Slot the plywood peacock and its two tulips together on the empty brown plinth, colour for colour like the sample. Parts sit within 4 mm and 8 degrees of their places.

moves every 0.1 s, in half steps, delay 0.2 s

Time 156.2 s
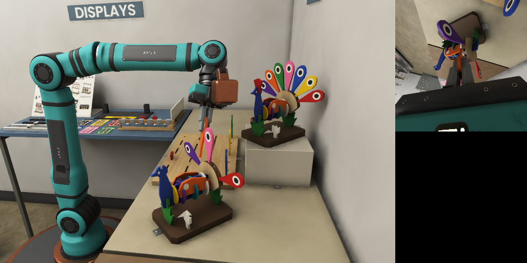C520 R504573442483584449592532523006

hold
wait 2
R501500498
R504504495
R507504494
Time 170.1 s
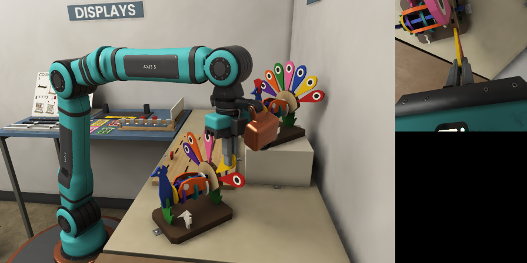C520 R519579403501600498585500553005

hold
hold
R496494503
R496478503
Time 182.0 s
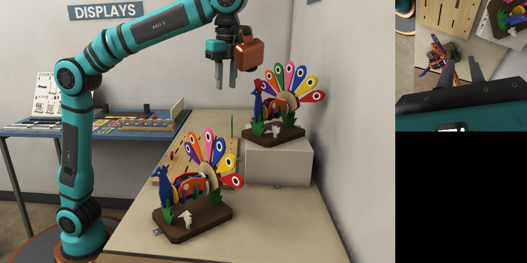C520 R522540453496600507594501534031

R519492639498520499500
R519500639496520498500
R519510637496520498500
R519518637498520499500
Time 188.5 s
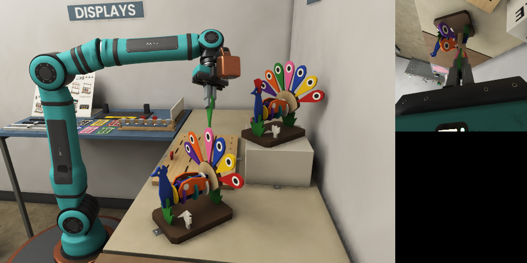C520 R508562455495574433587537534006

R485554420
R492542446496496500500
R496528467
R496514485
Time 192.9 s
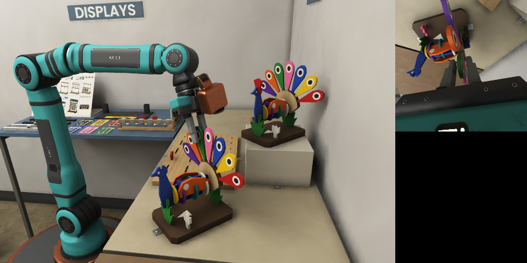C520 R502576431520593468584500554022

R478420532
R471404548502504501500
R461436574508514502500
R454486598514524502509
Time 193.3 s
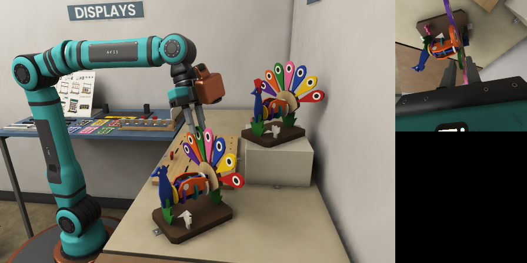C520 R499565435520593468585500553022

R449534613519534502500
R448556619521538503500
R447568621522540504500
R449572622522540506500
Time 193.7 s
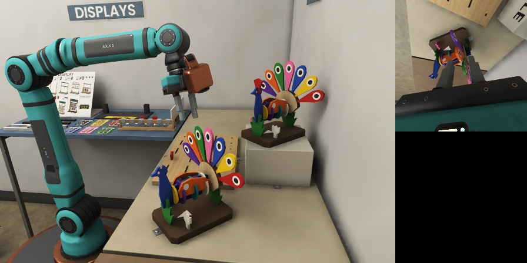C520 R491566452514595474592497539031

R449574622522540506500
R449574622522540504500
R447574621522538504500
R450576620522538504500
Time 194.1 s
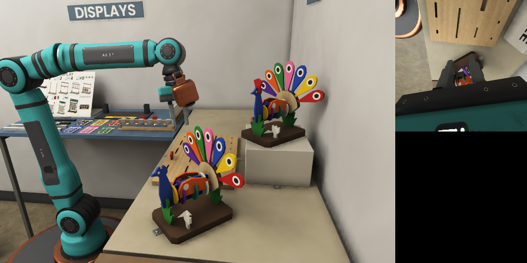C520 R483579472507598483599496516031

R453582615522538504500
R457592606522536504500
R464608587518530504500
R472620569514522502500
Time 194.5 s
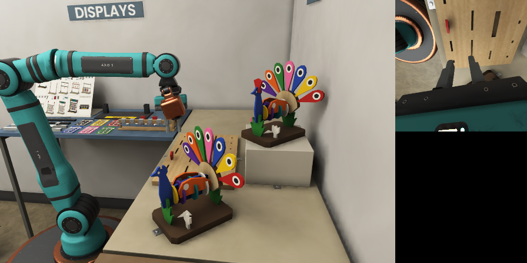C520 R476592491502600493600497494031

R481620544510514502500
R488610525
R493582510
R496554503
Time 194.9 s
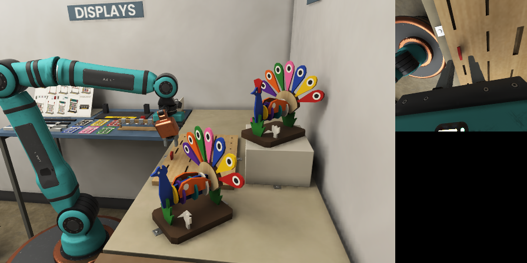C520 R472611500500600499599500484031

hold
R498510499
hold
hold
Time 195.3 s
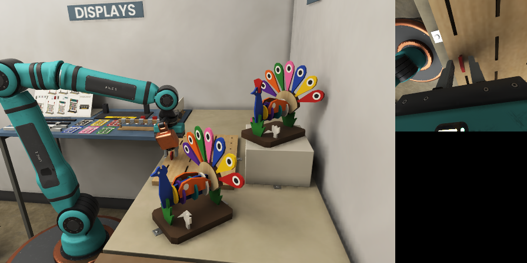C520 R472619500500600500599500484031

hold
R498498499500500500469
hold
hold
hold
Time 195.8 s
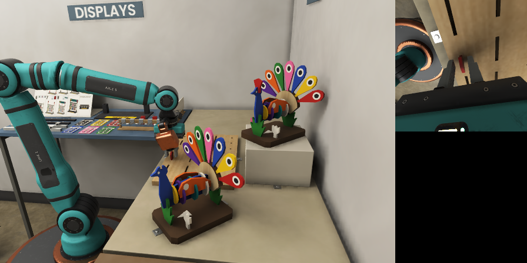C520 R472619500500600500599500484006

R497494501
R497476501
R497450501
R497416496
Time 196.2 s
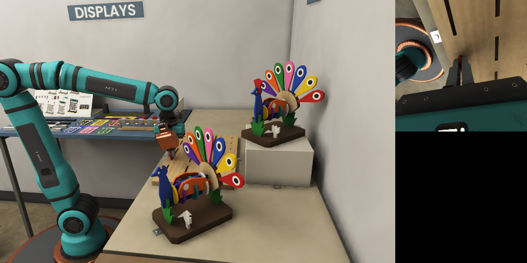C520 R472617500500600500599500484005

R499390488500498500500
R500374471500494500500
R500374453500490500500
R500384429500484500500
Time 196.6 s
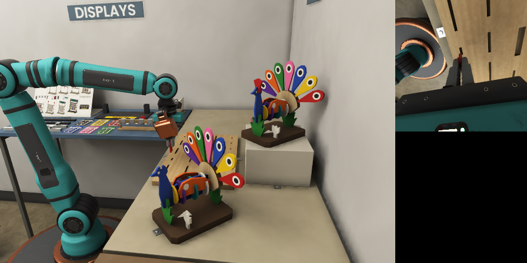C520 R472602499500600500599500485005

R501400408500480500500
R504420389498476499500
R502438377498474499500
R502452368497472501500
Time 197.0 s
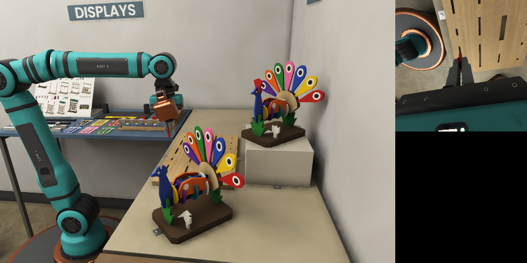C520 R473585485501600501600499495005

R502460364497472501500
R503466362497470501500
R504468360498470499500
R503468362498470499500
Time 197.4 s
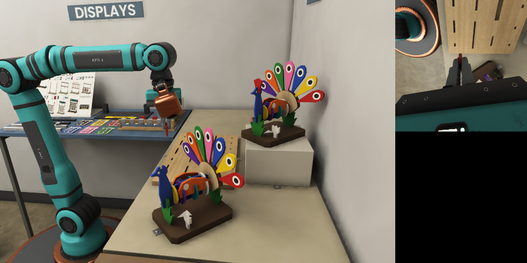C520 R474577464500600500599500511005

R503466362498470499500
R503466362497470501500
R504466360497470501500
R504468360499470502500
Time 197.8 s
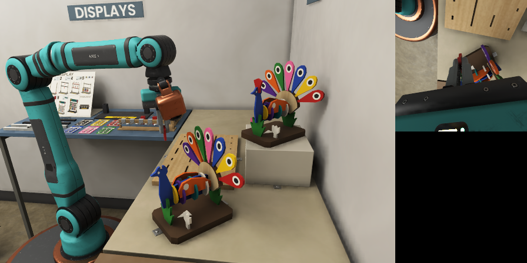C520 R475572441501600500596499528005

R504468360499470502500
R503468362499470502500
R503474367498472499500
R501500394498478499500
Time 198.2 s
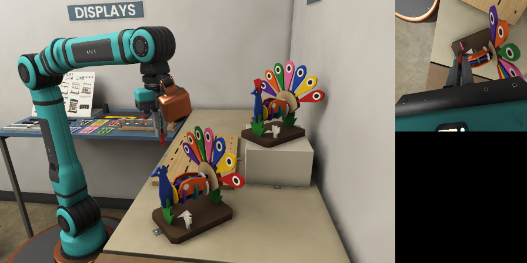C520 R476566418500600500590500544005

R501526428498484499500
R500536462
R499530484
R497518496
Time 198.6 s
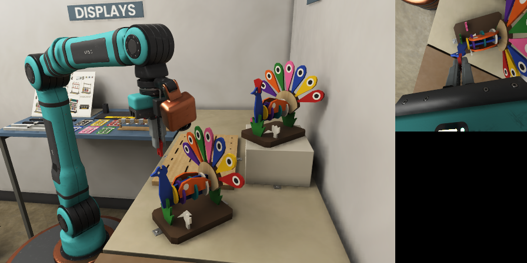C520 R477569404500600500584500554005

hold
hold
hold
hold
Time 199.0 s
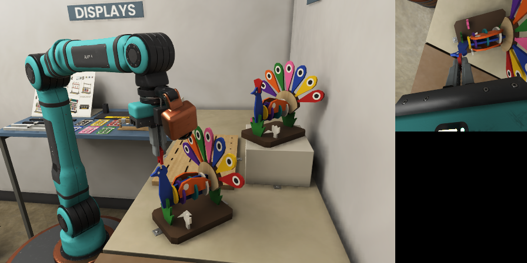C520 R477571403500600500584500554005

R497500501
R497504501
R497512501
R499518502
R499522502
R496522503
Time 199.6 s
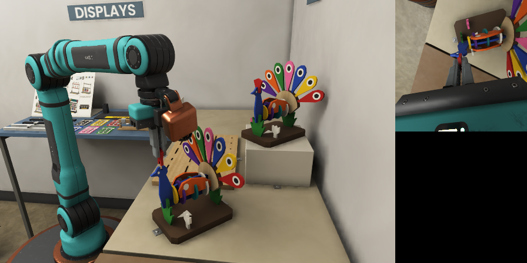C520 R477573403500600500584500554005

R496520503
R497516501
R497510501
hold
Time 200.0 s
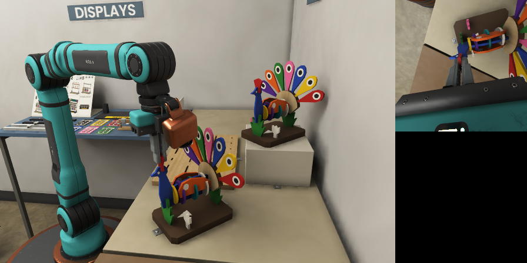C520 R477577403500600500584500554005

hold
hold
hold
hold
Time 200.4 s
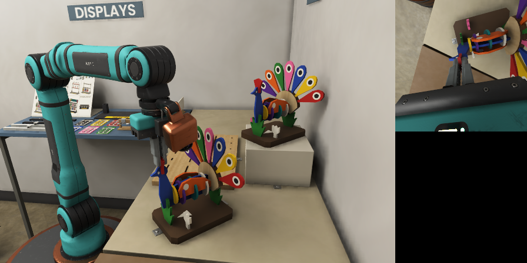C520 R477578403500600500584500554005

R497498501500500500517
hold
hold
hold
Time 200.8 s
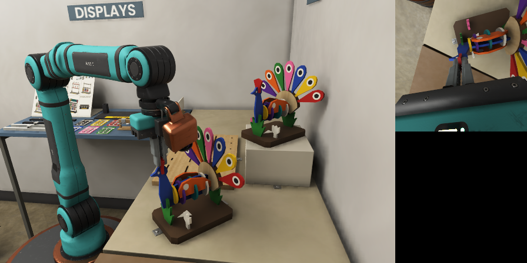C520 R477578403500600500584500554022

R499488502
R498472504
R495446506500500500540
R489418510500500500540
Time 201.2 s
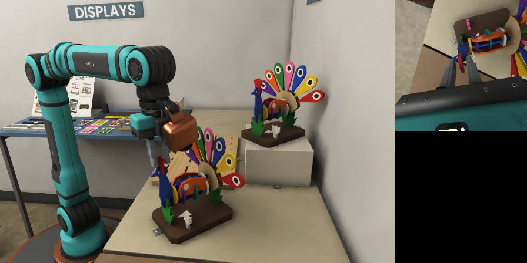C520 R477577403500600500584500554022

R472404522500500500540
R453408540500500500540
R439422551500500500539
R438440552
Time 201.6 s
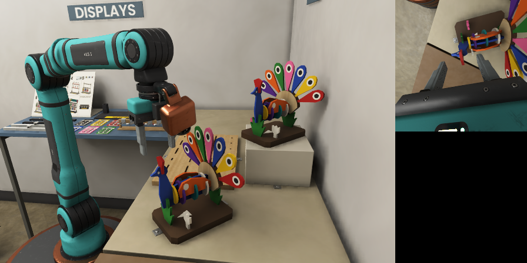C520 R475565405500600500584500554081

R448458544
R463474531
R477484520
hold
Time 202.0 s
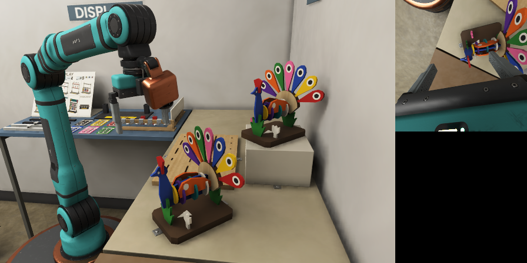C520 R465555413500600500584500554110

hold
hold
hold
hold
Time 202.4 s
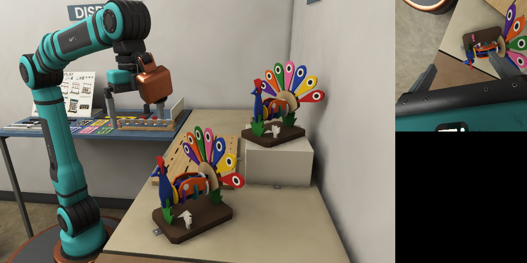C520 R464554414500600500584500554110

hold
hold
hold
hold
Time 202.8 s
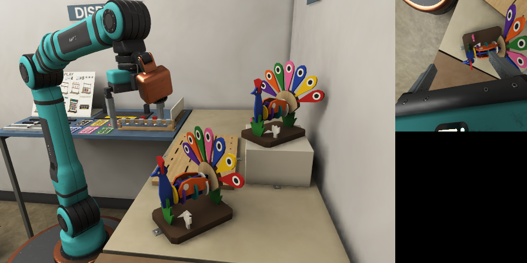C520 R464554414500600500584500554110

hold
hold
hold
hold
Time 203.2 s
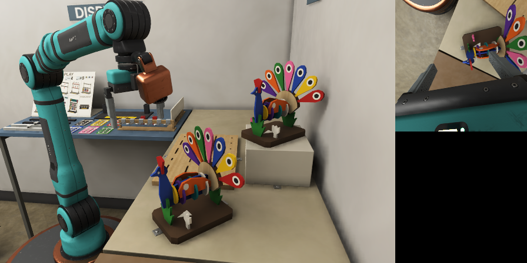C520 R464554414500600500584500554110

done
